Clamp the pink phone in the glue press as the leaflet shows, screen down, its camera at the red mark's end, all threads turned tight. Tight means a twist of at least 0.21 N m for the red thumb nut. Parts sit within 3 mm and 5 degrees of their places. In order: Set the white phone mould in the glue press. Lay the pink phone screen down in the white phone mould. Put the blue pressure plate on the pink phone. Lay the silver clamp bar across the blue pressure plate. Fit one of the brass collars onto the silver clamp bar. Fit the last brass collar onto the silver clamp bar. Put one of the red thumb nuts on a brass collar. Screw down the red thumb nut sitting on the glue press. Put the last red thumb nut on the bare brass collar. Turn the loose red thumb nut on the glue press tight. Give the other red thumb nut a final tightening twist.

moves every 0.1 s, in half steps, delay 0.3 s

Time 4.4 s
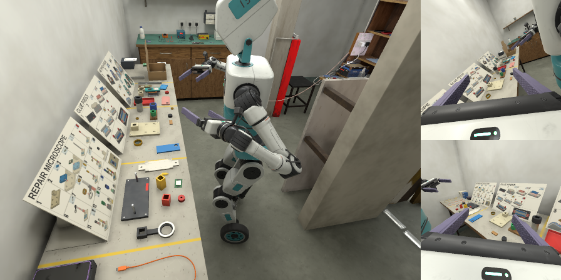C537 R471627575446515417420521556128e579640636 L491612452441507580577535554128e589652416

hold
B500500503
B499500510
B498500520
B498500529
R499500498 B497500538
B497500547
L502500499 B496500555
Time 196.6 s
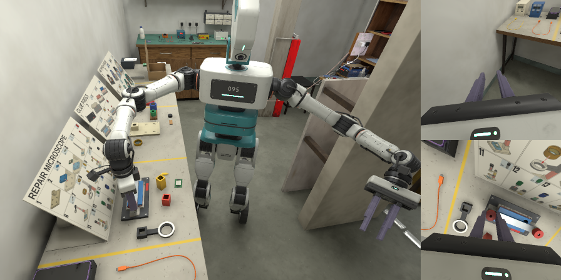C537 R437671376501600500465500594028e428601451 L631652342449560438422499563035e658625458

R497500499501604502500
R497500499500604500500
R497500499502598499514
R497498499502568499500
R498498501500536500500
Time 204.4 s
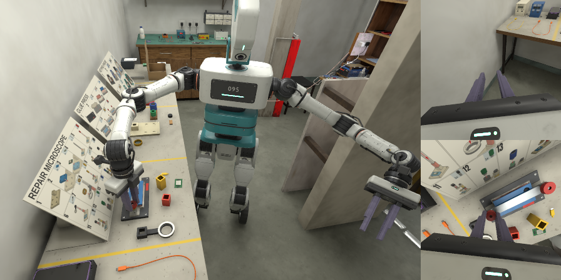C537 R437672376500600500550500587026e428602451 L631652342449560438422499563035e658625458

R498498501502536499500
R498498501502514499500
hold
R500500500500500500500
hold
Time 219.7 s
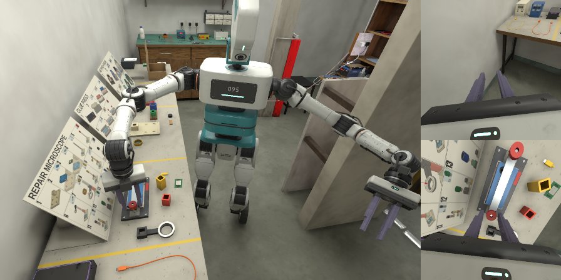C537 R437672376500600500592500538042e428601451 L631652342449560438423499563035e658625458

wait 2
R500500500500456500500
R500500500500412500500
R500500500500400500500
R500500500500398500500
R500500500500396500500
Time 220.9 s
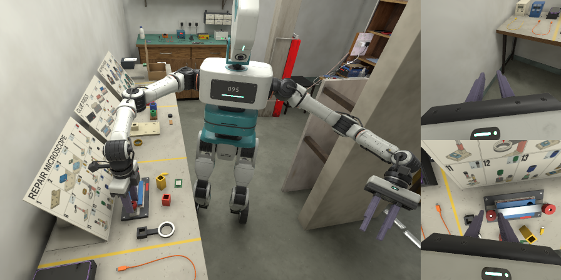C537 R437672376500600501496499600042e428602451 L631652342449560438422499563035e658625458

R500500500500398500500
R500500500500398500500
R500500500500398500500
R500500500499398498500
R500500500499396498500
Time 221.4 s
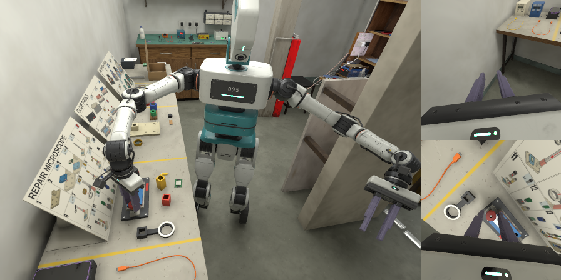C537 R437672376500600500414500552042e429602451 L631652342449560438422499563035e658625458

R500500500500396500500
R500500500500398500500
R500500500500398500500
R500500500500398500500
R500500500499398498500
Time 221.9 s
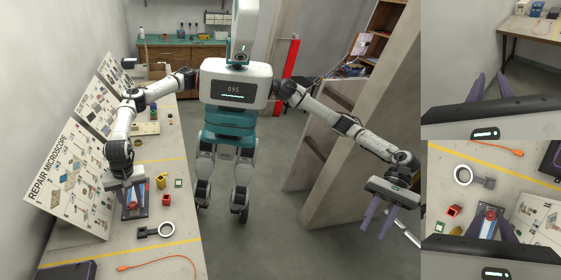C537 R437672376500600500410500456042e428603451 L631652342449560438422499563035e658625458

R500500500499398498500
R500500500500398500500
R500500500500398500500e501492497
R500500500500398500500
R500498500500398500500
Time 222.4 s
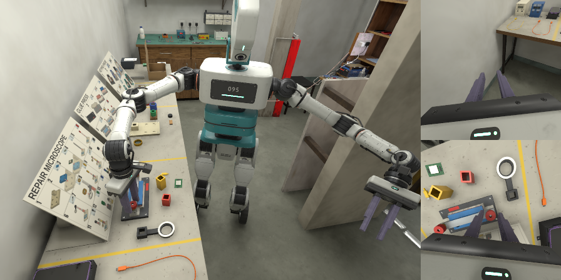C537 R436672376500600500487500401042e428603451 L631652342449560438423499563035e658625458

R500500500500398500500
R500500500500398500500
R500500500500404500460
R500500500500432500460
R500500500500464500460
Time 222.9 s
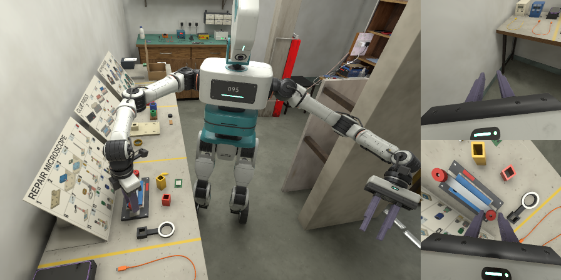C537 R437672376500600500575500434042e429602451 L631652342449560438423499563035e658625458

R500500500500486500471
hold
hold
hold
hold
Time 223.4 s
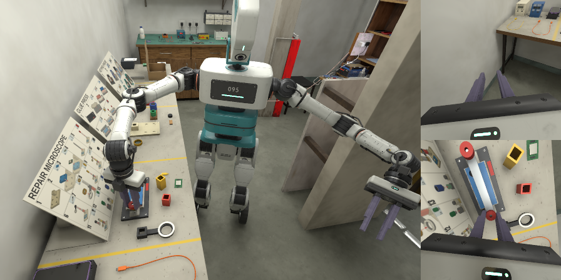C537 R437672376500600500596500473028e429602451 L631652342449560438422499563035e658625458

R500500500500546500500
R500500500500592500500
R500500500500606500500
R500500500500606500500
R500500500500606500500
R500500500500606500500
R500500500500606500500
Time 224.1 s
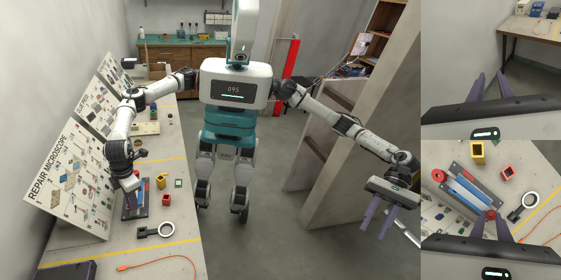C537 R437672376500600500560500420028e428602451 L631652342449560438422499563035e658625458

R499500498500606500500
R501500497502606499500
R501500497502606499500
R501500497500606500500
R499500498500608500500
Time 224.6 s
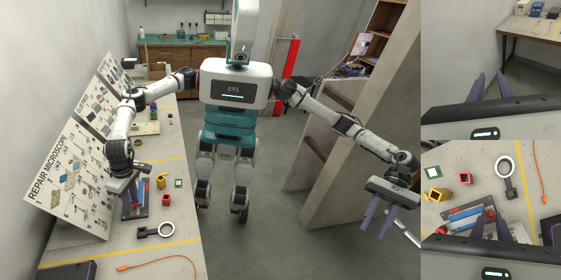C537 R436672376500600500463500407028e428602451 L631652342449560438423499563035e658625458

R499500498500608500500
R499500496500606500500e501490497
R499500496500606500500
R499500496500606500500
R499498496501608502500
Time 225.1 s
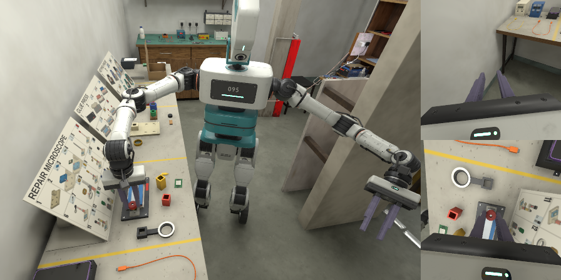C537 R437672377501600500401501484028e428603451 L631652342449560438422499563035e658625458

R499498496501608502500
R499498496501606502500
R497498497499608503500
R497498497501610502500
R500498500500608500500
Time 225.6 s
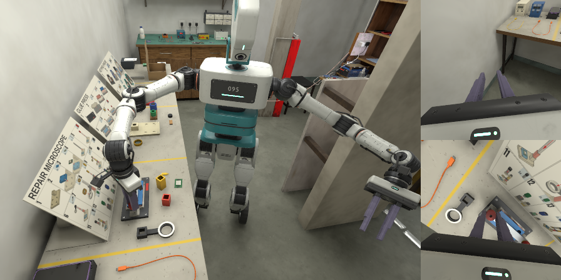C537 R437672376501600501435500576028e428601451 L631652342449560438423499563035e658625458

R504500499500606500500
R504500499500608500500
R503500497500610500500
R501500497500602500500
R499500498500564500500
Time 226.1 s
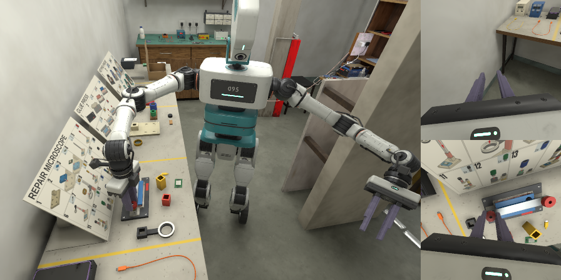C537 R436672377500600501530500595026e428601451 L631652342449560438423499563035e658625458

R497500499500524500500
R499500498
hold
R499500498500504500500
R499500498500530500500
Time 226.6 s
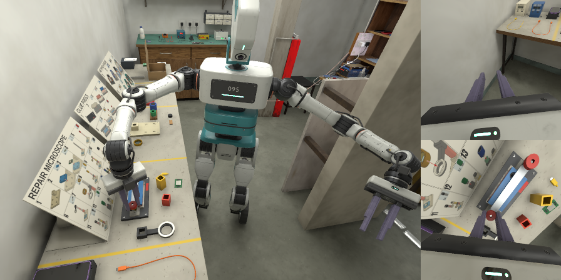C537 R437672376500600501579500562027e429601451 L631652342449560438422499563035e658625458

R499500498500552500500
R497500499498536501500
R498500501500514500500
R498500501500506500500
hold
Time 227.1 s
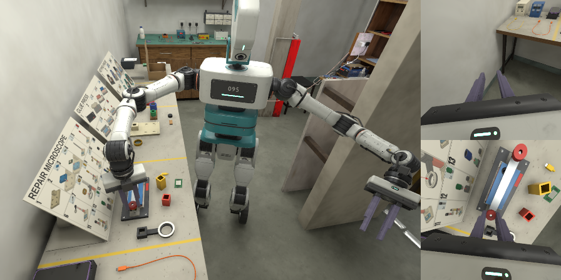C537 R437672376500600500591500542027e429601450 L631652342449560438422499563035e658625458

hold
R498500501500504500518
hold
hold
hold
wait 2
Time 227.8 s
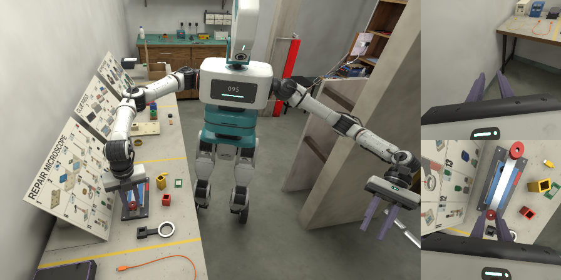C537 R437672376500600500592500540027e428601451 L631652342449560438422499563035e658625458

hold
hold
R500484500
R501468502500494500497
R499464509500468500500
R497470518500440500500
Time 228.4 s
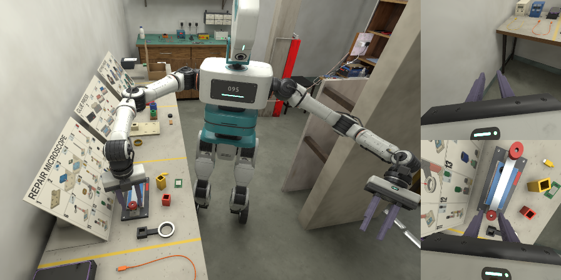C537 R436672376500600500592500539044e428601451 L631652342449560438423499563035e658625458

R495480523500420500500
R494490527500408500500
R494496527502404499500
R494498527502404499500
R494498527500404500500
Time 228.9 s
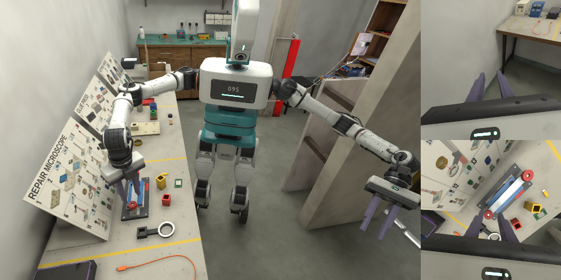C537 R436664380500600500562500579041e424598454 L631652342449560438423499563035e658625458

R495498529500404500500
R495500529500404500500
R495502529500406500500e478494528
R493500530500406500500
R493498530500404500500
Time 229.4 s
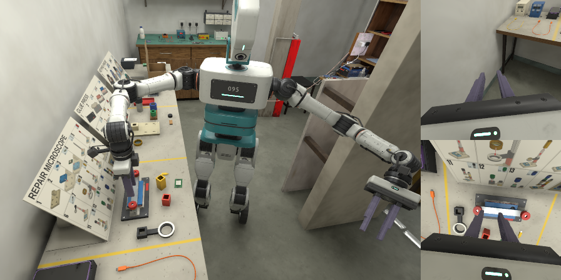C537 R434663388500600500474500596041e418598461 L631652342449560438423499563035e658625458

R495500529500404500500
R495502529502404499500
R495502529502404499500
R494502532500404500500
R494502532500404500500
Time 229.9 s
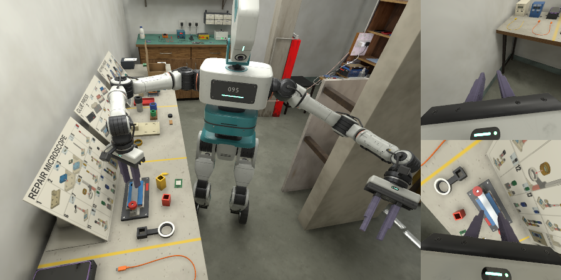C537 R432663396500600499407500537041e412598468 L631652342449560438423499563035e658625458

R495502529502404499500
R494504527502404499500e487496525
R495504529500404500500
R495502529500406500500
R494504527500406500500
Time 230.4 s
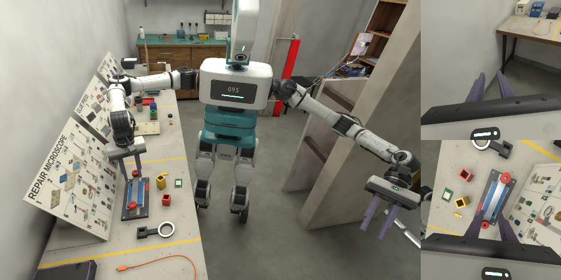C537 R431664405500600500415500448041e407599475 L631652342449560438423499563035e658625458

R494506527502404499500
R496506527503406501500
R497504522501414502500
R494506521500428500500e494494519
R496510514502452499500e496496512
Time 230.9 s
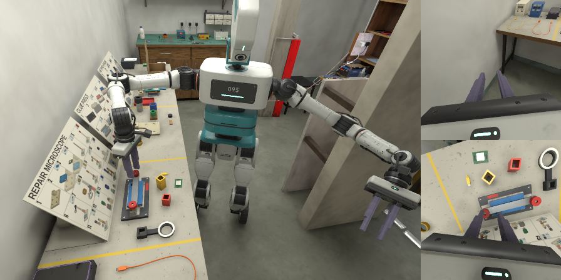C537 R429665412500600500490500400041e403600483 L631652342449560438423499563035e658625458

R498510507500476500500
R501506502500490500500
hold
R500500500
hold
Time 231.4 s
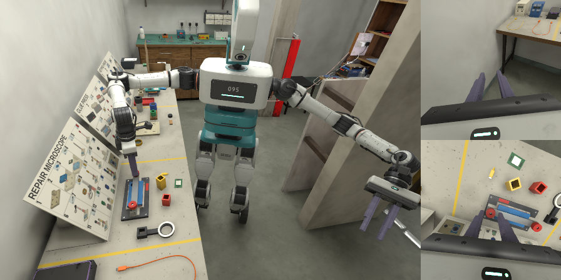C537 R428667416500600500538500407041e402600487 L631652342449560438423499563035e658625458

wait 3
R500508500
R500516500
R500520500500502500500
R500522500
R500518500
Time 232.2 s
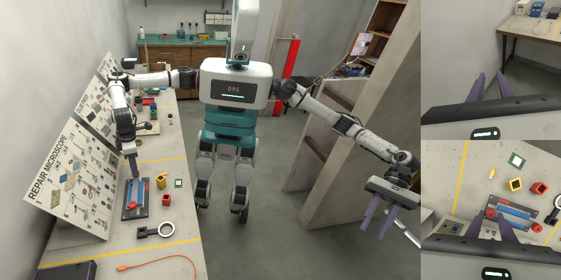C537 R428668416500600500538500408041e402600487 L631652342449560438422499563035e658625458

R501510502
R500504500
hold
hold
R500500500500500500460
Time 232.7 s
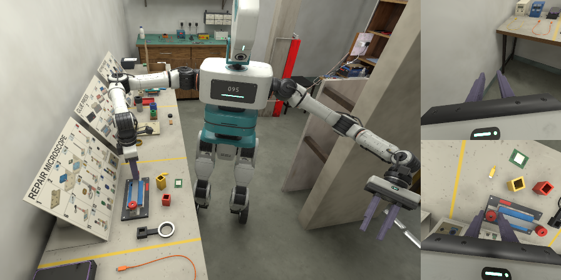C537 R428673417500600500537500407041e402601487 L631652342449560438422499563035e658625458

hold
hold
hold
hold
hold
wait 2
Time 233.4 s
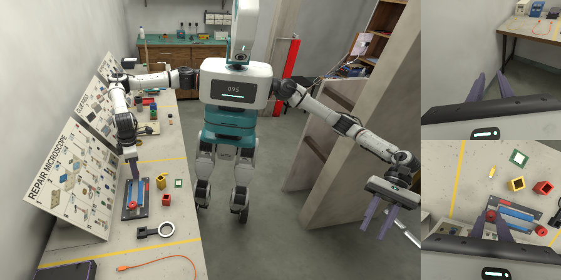C537 R428673416500600500537500407028e402601487 L631652342449560438422499563035e658625458

R500500500500544500500
R500500500500590500500
R500500500500604500500
R500500500500604500500
R500500500500604500500e498494501
R500500500500604500500
R499500498500604500500
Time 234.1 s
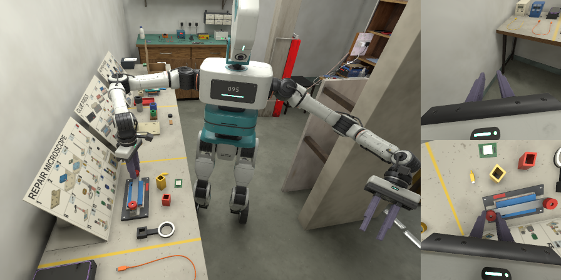C537 R428673417500600500475500403028e402602487 L631652342449560438423499563035e658625458

R499500498500606500500
R499500498500606500500
R499498498500604500500
R499498498500604500500
R499498498500606500500e498494501
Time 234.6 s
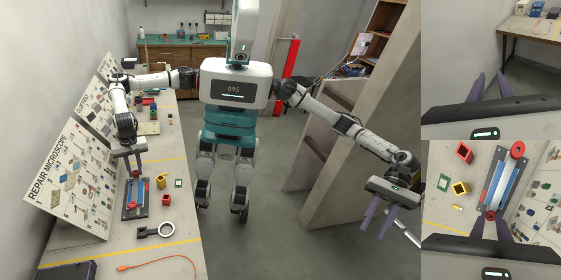C537 R428673417500600500405500469028e402602487 L631652342449560438422499563035e658625458

R499498496498606501500
R497498497498606501500
R497498499500606500500
R497498499500606500500
R497498499500606500500
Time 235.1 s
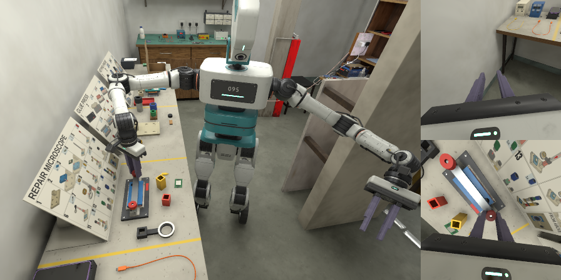C537 R429673417500600500422500563028e402602487 L631652342449560438423499563035e658625458

R500498500500606500500e499494498
R500500500500604500500
R500500500500598500500
R500500500500562500500
R500500500500522500500
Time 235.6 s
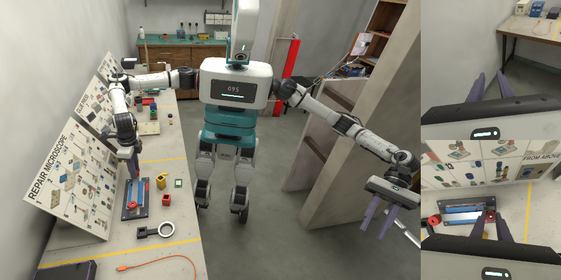C537 R428673417500600500511500599028e402602487 L631652342449560438422499563035e658625458

hold
hold
R501500497500530500500
R501500497500556500500
R499500498500540500500
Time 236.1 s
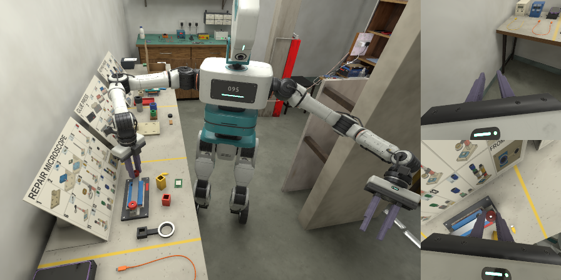C537 R428673417500600500547500588028e402602487 L631652342449560438422499563035e658625458

hold
R498500501500504500500
hold
R500500500500504500518
hold
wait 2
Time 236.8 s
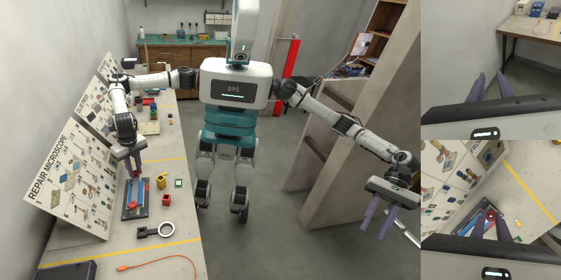C537 R428673416500600500568500573026e402602487 L631652342449560438422499563035e658625458

hold
hold
R500500500
hold
hold
R500488500
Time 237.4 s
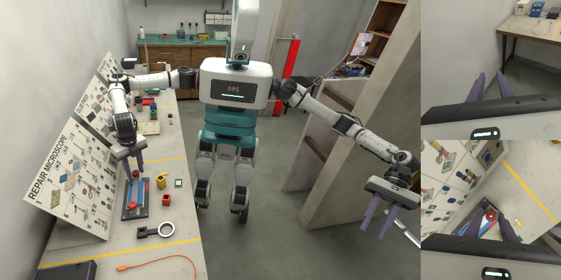C537 R428673416500600500569500573044e402602487 L631652342449560438423499563035e658625458

R500474500
R502454508
R508440516
R513434527
R518436536
R518442536e497478516
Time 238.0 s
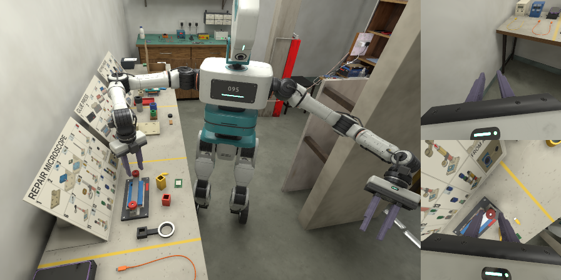C537 R428667417500600500569500572044e401601487 L631652342449560438422499563035e658625458

R515452533
R512468523
R507482515
R502490506
hold
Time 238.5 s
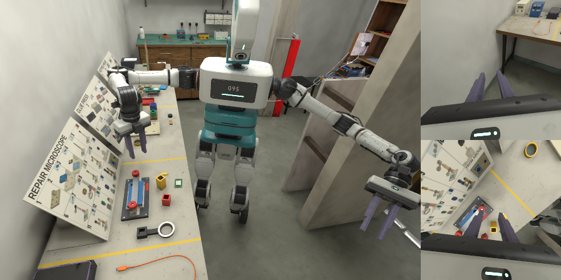C537 R433650426500600499569501573044e400596493 L631652342449560438423499563035e658625458

hold
hold
hold
hold
hold
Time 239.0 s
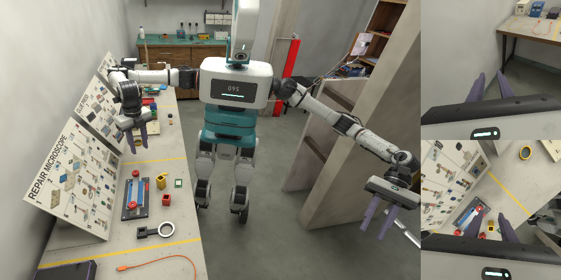C537 R433648428500600500569500572044e400595494 L631652342449560438423499563035e658625458

hold
hold
hold
hold
hold
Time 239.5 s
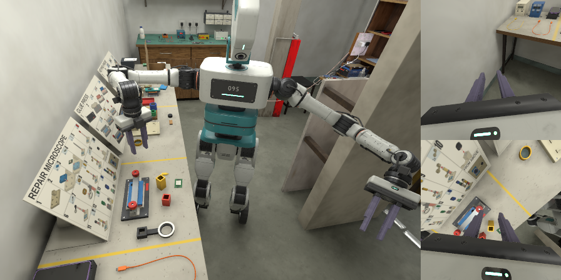C537 R433648428500600500569500572044e400595493 L631652342449560438423499563035e658625458

done
